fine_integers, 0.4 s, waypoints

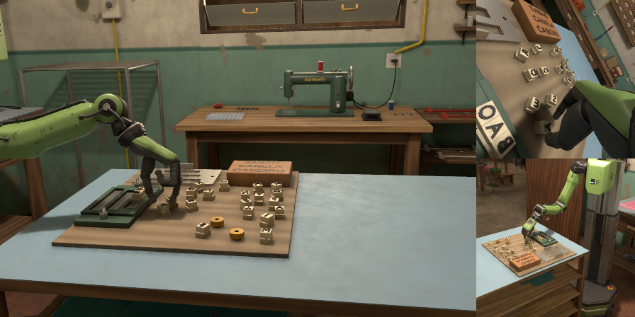R 529 -315 53, -3 -33 -94, 100 1 -3, 15, tips 15 25 125, 15 68 126, 6 44 74, -10 40 66. Base. Camera 576 -1283 407, 12 95 -27, 99 -13 -3
52865,-31530,5309,20322,20647,-3818,1524,1464,2544,12464,1477,6784,12571,637,4352,7391,-988,4030,6591,0,0,0

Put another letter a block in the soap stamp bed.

52702,-31354,5046,14193,21429,-4572,1545,1468,2554,12465,1441,6820,12559,630,4366,7416,-986,4030,6601,-2,0,-3
